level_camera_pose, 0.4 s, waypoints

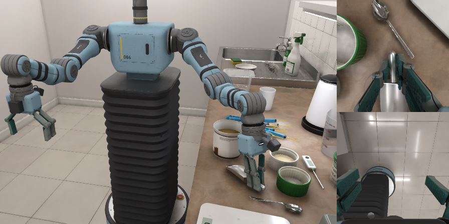R -436 430 774, 0 100 0, -98 0 20, 120. L 261 509 646, 13 96 -25, -89 0 -46, 14. Camera 536, 0 41 91, 100 0 0
R391608444500600500402500520120 L565627411513596475411500454014

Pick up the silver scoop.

L563625416518596479423500436000
